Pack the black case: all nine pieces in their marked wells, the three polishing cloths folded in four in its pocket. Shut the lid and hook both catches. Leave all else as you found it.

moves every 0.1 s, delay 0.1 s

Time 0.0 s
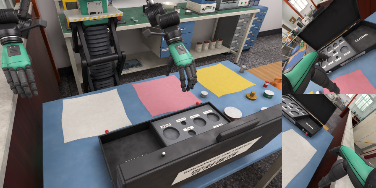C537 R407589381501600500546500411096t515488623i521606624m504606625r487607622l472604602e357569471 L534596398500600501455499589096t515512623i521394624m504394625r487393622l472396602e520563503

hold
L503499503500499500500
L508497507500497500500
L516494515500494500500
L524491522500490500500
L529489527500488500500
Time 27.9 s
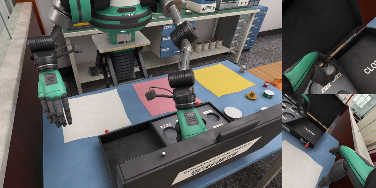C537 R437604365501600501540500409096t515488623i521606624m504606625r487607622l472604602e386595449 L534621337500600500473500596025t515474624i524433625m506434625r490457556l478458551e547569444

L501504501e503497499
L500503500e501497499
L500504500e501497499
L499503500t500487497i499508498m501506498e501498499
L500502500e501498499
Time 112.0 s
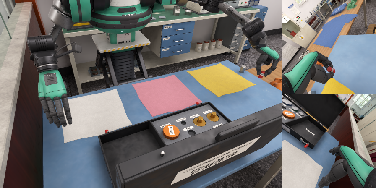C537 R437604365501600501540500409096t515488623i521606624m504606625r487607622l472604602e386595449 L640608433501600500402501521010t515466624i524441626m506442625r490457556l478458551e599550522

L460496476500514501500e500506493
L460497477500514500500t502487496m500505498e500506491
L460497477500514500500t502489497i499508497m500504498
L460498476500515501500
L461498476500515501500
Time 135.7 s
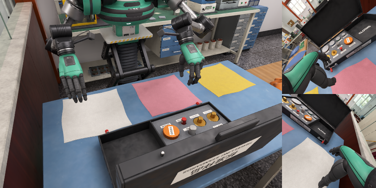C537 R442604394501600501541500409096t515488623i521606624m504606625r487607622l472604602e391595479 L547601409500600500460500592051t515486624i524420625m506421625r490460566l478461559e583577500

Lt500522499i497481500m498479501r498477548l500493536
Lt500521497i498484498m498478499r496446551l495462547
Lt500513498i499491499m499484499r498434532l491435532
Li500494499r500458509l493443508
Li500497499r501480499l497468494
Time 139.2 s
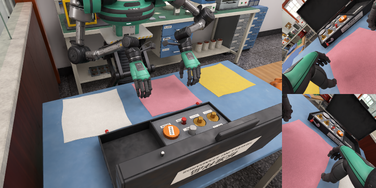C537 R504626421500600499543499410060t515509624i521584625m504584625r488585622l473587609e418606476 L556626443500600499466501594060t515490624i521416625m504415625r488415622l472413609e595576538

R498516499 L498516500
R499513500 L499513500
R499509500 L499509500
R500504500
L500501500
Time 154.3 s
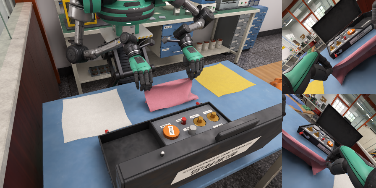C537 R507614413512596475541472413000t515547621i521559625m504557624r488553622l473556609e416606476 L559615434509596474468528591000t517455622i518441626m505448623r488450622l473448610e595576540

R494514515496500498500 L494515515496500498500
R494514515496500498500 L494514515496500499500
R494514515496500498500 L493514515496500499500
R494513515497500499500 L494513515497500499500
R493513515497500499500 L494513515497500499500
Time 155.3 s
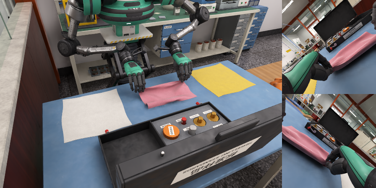C537 R500627428517592464539461417000t515547621i521559625m504557624r488553622l473556609e401602492 L552628450513592463469539587000t517455622i518441626m505448623r488450622l473448610e593577553

R496504510 L496505510
R497502507 L497503506
R499502504 L498501504
hold
hold
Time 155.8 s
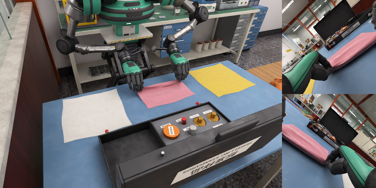C537 R498630432517592464539461417000t515547621i521559625m504557624r488553622l473556609e398601496 L550631454513592463469539587000t517455622i518441626m505448623r488450622l473448610e592576556

hold
Rt504520489i499483493 L500500500t501477488i502520492m500504498r500499500l500499500
R499499500t502508496i499489496m501497499r500502500l500502500 Lt500489495i502513495m499500500r500496500l500496500
Rt500494502i500496499m501500501r500505500l500504500 Lt498504501i502504498m499496501r500493500l500496499
Rt500489503i500499500m500501501l500505500 Lt496510502i500501499m500494502r500492500l499492500
Rt500488503m500501501 Lt495511502m500494502l500494500
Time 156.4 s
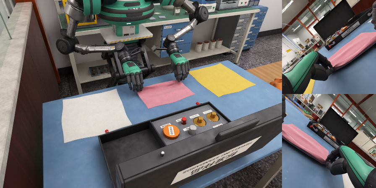C537 R498630432517592465539461417000t515546621i521559625m504557625r488555622l473557609e398601496 L550631455513592463469539587000t519455622i521441626m504447624r488447622l473445609e592576556

Rt500490502 Lt497509502
Rt500493501i500504500m500504500r500504500l500504500 Lt499506501i500496500m500495500r500496500l501495500
Rt500497500 Li500496500l500496500
hold
Lm500499500
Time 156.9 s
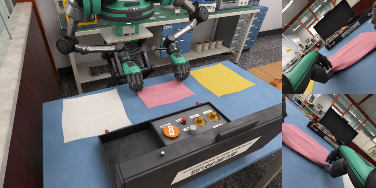C537 R498630432517592465539461417014t515532624i521561625m504561625r488561622l472564609e398601496 L550631455513592463469539587014t514468625i521439625m504438625r488439622l473436609e592576556

Rt500496500i500504500m500504500r500504500l500504500 Lt501504499i500496500m500497500r500496500l500496500
Lt501504500
hold
Lt500501500
Rt500496500i500504500m500504500r500504500l500504500 Lt500504500i500496500m500496500r500496500l500496500
Lt500503500
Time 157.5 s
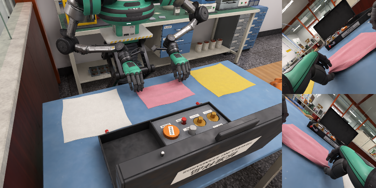C537 R498630432517592465539461417022t515528624i521565625m504565625r488566622l472568609e398601496 L550631455513592463469539587022t515472624i521435625m504435625r488434622l472432609e592576556

hold
hold
Rt501496500i500504500m500504500r500504500l500504500 Lt500504500i500496500m500496500r500496500l500496500
hold
hold
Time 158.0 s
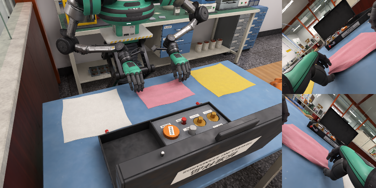C537 R498630432517592465539461417034t515522624i521571625m504572625r488572622l472574609e398601496 L550631455513592463469539587034t515477624i521429625m504429625r488428622l472426609e592576556

Rt500499500
hold
R500498501 L499498501
R499496502t500498500i500501500m500501500r500501500l500501500 L500496502t500502500i500498500m500498500r500499500l500499500
R498494501 L502493504
R496488500t500497500i500503500m500502500r500503500l500503500 L505486505t500503500i500497500m500497500r500497500l500497500
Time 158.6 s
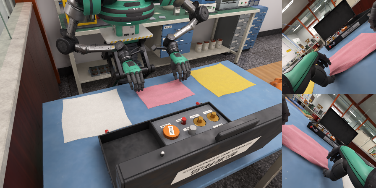C537 R498629433517592465539461417037t515521624i521573625m504573625r488573622l472575609e398601496 L550630455513592463469539587037t515479624i521427625m504427625r488427622l472425609e592576556

R495480500i500502500m500502500l500502500 L508477506
R496475498502499501500t500497500i500503500m500503500r500503500l500503500 L512474505502500501500t500503500i500498500m500498500r500497500l500497500
R499472494505498503500t500498500 L510482503
R501477493506497504500e508505481 Li500499500m500499500
hold
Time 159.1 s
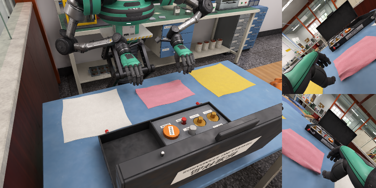C537 R496618432515594469542465416044t515517624i521576625m504577625r488577622l472579609e398601493 L555620457512593465469537587044t515483624i521424625m504424625r488423622l472421609e597566558

R500497499 L500500500
hold
hold
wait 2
L500500499
hold
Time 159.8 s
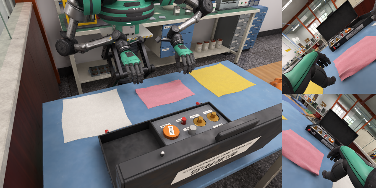C537 R496616431514595471543468416045t515517624i521577625m504577625r488577622l472579609e399601490 L555620457512593465469537587044t515483624i521424625m504424625r488423622l472421609e597566558

L500500500
hold
hold
R501501499t500501500i500499500m500499500r500499500l500499500 L500501498l500501500
R502503498501500500500t500503500i500497500m500497500r500497500l500497500 L499502496501499500500t500497500i500502500m500503500r500503500l500502500
R504506496502500501500t500504500i500498500m500499500r500496500l500496500 L499503493503499501500t500496500m500501500r500504500l500504500e499508491
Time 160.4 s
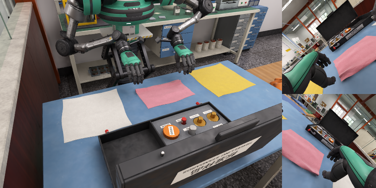C537 R497617431514595471543468416044t515517624i521576625m504576625r488577622l472579609e399602490 L555621457512593465469537587044t515483624i521424625m504424625r488423622l472421609e597567558

R506508494504501502500t501512498i500494499m500497499r500495500l500495500 L498504490506500502500t501488498i500506499m500503499r500505500l500505500
R507510493508501503500t500504500i500496500m500496500r500496500l500495500 L498505487509500503500t500496500i500504500m500504500r500504500
R506511493510501504500t500503500i500496500m500495500r500495500l500494500 L498506487512500504500t500497500i500504500r500505500l501505500
R506512493511501506500t499501501i500497501r500495500l500495500 L498508488513500505500t500499501i500503501m500504501r500505500l501505500
R506511494512501506500i500496500m500495500r500495500l500495500 L498509490514500505500t500497500i500504500m500504500r500505500l500505500
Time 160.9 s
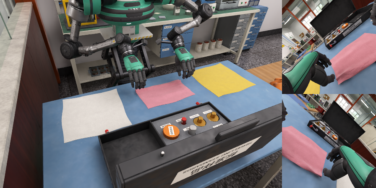C537 R500622428508598484543483412030t515525624i521570625m504570625r488569622l472570609e408605486 L553624451507598482466520592031t515475624i521430625m504429625r488431622l473429609e596574549

R505511495511501505500t500503500i500495500m500495500r500495500l501495500 L499510491513500505500t500496500i500504500m500505500r500505500l500505500
R504512496510501505500t500504500i500495500m500495500r500495500l501495500 L499510492512500504500t500496500i500505500m500505500r500505500l500505500
R503513497507501504500t500504500i500495500m500495500r500495500l500496500 L499511494509501503500t500496500i500504500m500505500r500505500l500505500
R503512498505501502500t500504500i500495500m500495500 L499511496505501502500t500496500i500505500m500505500
R501509499t500504500m500496500l500499500 L500509499502500501500t500496500i500504500m500505500
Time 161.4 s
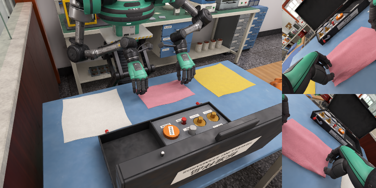C537 R502628427500600499543499410019t515530624i521563625m504564625r488562622l472564609e416607482 L553630448501600500466501594019t515470624i521436625m504436625r488438622l472436609e594578542

R500505500t500505499i500497499m500499500 L500506500t500494498i500503499m500502499
R500503500t501512497i499493498m500497499 Lt501486496i500508498m500504499
Rt500501500i500499500m500499500 Lt500499500i500501500m500501500
Rt500504499i500498500m500498500 Lt500496499i500503500m500502500
Rt499495502i500504502m500501501 Lt499507502i500497501m500499500
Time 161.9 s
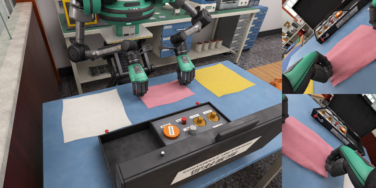C537 R502631427500600501543500410006t516538623i521557624m504560625r488561622l473563609e416607482 L553632448500600501466500594005t516461623i521442624m504441625r488439622l472437609e593579541

Ri500503501
Rm500501500 L500500500m500499501
hold
R500501500
L500501500
hold
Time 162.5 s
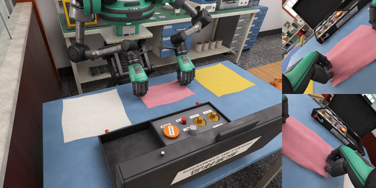C537 R502631427500600500543500410012t515534625i521561626m504560625r488561622l473563609e416607482 L553632448500600500466500594012t515466624i521440625m504440626r488439622l472437609e593579541

hold
R499501500 L500500500
hold
hold
hold
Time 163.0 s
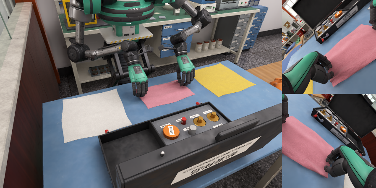C537 R502631427500600501543500410012t515534625i521561626m504560625r488561622l473563609e416607482 L553632448500600500466500594012t515466624i521440625m504440626r488439622l472437609e593579541

R500501500 L500501500
L500502500
R500501500
hold
R500500502 L499500502
R499500503 L498500504
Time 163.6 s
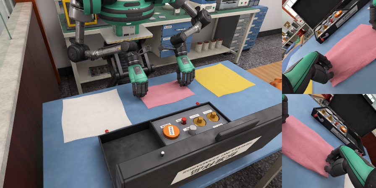C537 R502632427500600500543500410012t515534625i521561626m504560625r488561622l473563609e416607483 L553633448500600500466500594012t515466624i521440625m504440626r488439622l472437609e593579542

R498500504 L497500505
R498500504 L497500505
R498500504 L498500505
R498500504 L498500504m500500499
R498500504 L498499504
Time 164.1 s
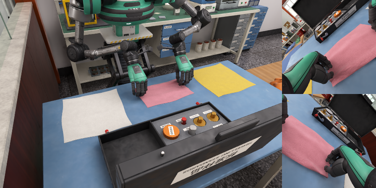C537 R501632428500600500543500409012t515534625i521561626m504560625r488561622l473563609e415607484 L551633451500600500466500594012t515466624i521440625m504440626r488439622l472437609e593579543

R498500504 L497499504
R498499504 L497500505
R498499504 L497500504
L499500503
R499500501
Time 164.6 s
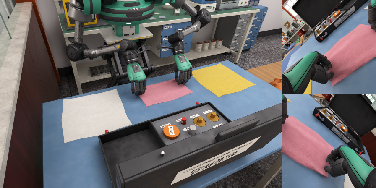C537 R500632431500600500543500409012t515534625i521561626m504560625r488561622l473563609e414607485 L550633453500600500466500594012t515466624i521440625m504440625r488439622l472437609e593579544

hold
hold
R500498500 L500498500
R500497500 L500497500
L500497500
hold
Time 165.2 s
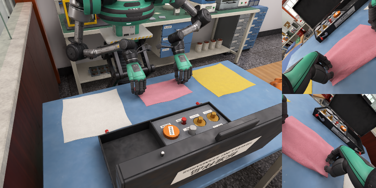C537 R500631431500600500543500409012t515534625i521561626m504560625r488561622l473563609e413607485 L550632453500600500466500594012t515466624i521440625m504440625r488439622l472437609e594578544

R499500501 L499500501
R499500503 L498500503
R498500504 L498500504
R498499504 L498499504
R498499504 L498500504
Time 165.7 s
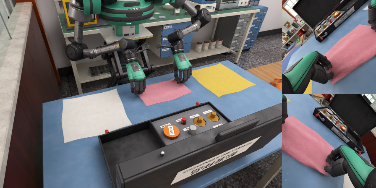C537 R499631432500600500543500409012t515534625i521561626m504560625r488561622l473563609e413607486 L550632454500600500466500594012t515466624i521440625m504440625r488439622l472437609e594578545

R498500503 L498500504
R498500503 L498500504
R498500503 L498499504
R498500504 L498500504
R499500503 L498500504
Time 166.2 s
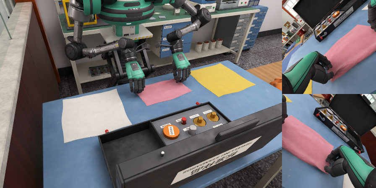C537 R498631433500600500543500409012t515534625i521561626m504560625r488561622l473563609e412606487 L549632456500600500466500594012t515466624i521440625m504440625r488439622l472437609e594578546

R499500502
hold
hold
hold
R500496499 L500497500
R501493498 L500494499
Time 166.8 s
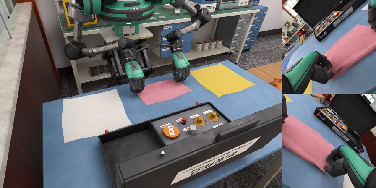C537 R498631434500600501543500409012t515534625i521561626m504560625r488561622l473563609e411606487 L548632457500600501466500594012t515466624i521440625m504440625r488439622l472437609e594578547

R503492495 L502492495
R505493491 L503492492
R507495488 L505495489
R507499488 L505499488
R506503488 L505503489
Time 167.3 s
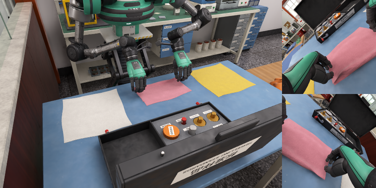C537 R500628430500600501543500410012t515534625i521561626m504560625r488561622l473563609e414607485 L550629453500600501466500594012t515466624i521440625m504440625r488439622l472437609e594578545

R506506490 L504506491
R504508493 L502507495
R502507497 L501507498
R500504499
hold
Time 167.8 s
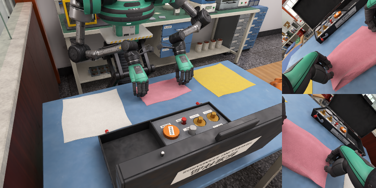C537 R502631426500600501543500410012t515534625i521561626m504560625r488561622l473563609e417607483 L551632450500600501466500594012t515466624i521440625m504440625r488439622l472437609e593579543

R499500502 L499500502
R498500504 L498500503
R497500506 L498500505
R497499506 L497500505
R497499505 L497500505
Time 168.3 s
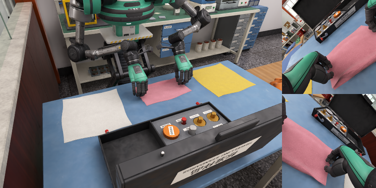C537 R501631428500600500543500410012t515534625i521561626m504560625r488561622l473563609e415607484 L550632452500600500466500594012t515466624i521440625m504440625r488439622l472437609e593579544

R497500505 L497500505
R497500505 L498500505
R498500505 L497500505
R498500505 L497499505
R497500506 L497499505
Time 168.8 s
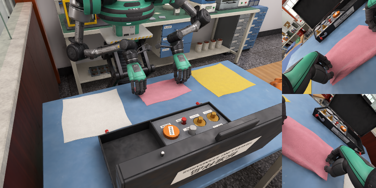C537 R500631431500600500542500409012t515534625i521561626m504560625r488561622l473563609e414607486 L549632454500600500466500594012t515466624i521440625m504440625r488439622l472437609e593579545

R497500506 L498500505
R497500505 L498500505
R498499505 L498500505
R498499505 L497500504
R498500503 L498500503
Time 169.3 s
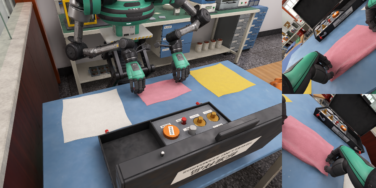C537 R499631433500600500543500409012t515534625i521561626m504560625r488561622l473563609e412607487 L548632457500600501466500594012t515466624i521440625m504440625r488439622l472437609e593579546

L499499501
hold
hold
R500499500t500498500i500501500m500501500r500501500l500501500 L500498500t500503500i500497500m500497500r500498500l500498500
R500498500m500502500r500502500l500502500 L501495500t500504500i500496500m500496500r500496500l500496500e503496498
R500496500t500497500i500502500 L503490499t500505500i500495500m500495500r500495500l500495500e505493498
